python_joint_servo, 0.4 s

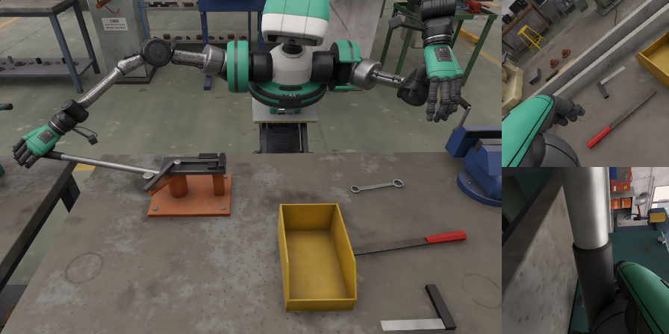R joints -22 119 -31 55 -108 -3 -147, 436 -879 54, -3 -72 -69, 97 -18 14, 28, tips 14 22 125, 21 64 125, 4 65 125, -12 65 122, -27 67 109. L joints 104 38 -34 86 57 -115 26, 567 267 326, 1 0 -100, -100 0 -1, 96, tips 15 12 123, 21 -106 124, 4 -106 125, -13 -107 122, -28 -104 102. Torso joints 162. Camera 1270 -168 707, -77 1 -64, 1 100 0
right.servo_j([-0.385, 2.083, -0.544, 0.955, -1.891, -0.047, -2.558])
right.gripper.move(0.028)
right.move_thumb(0.014, 0.022, 0.125)
right.move_index(0.021, 0.064, 0.125)
right.move_middle(0.004, 0.065, 0.125)
right.move_ring(-0.012, 0.065, 0.122)
right.move_little(-0.027, 0.067, 0.109)
left.servo_j([1.818, 0.669, -0.599, 1.496, 0.990, -2.008, 0.455])
left.gripper.move(0.096)
left.move_thumb(0.015, 0.012, 0.123)
left.move_index(0.021, -0.106, 0.124)
left.move_middle(0.004, -0.106, 0.125)
left.move_ring(-0.013, -0.107, 0.122)
left.move_little(-0.028, -0.104, 0.102)
torso.move(0.162)

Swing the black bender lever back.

right.servo_j([-0.563, 2.175, -0.571, 0.908, -1.823, -0.077, -2.414])
right.gripper.move(0.012)
right.move_thumb(0.016, 0.040, 0.123)
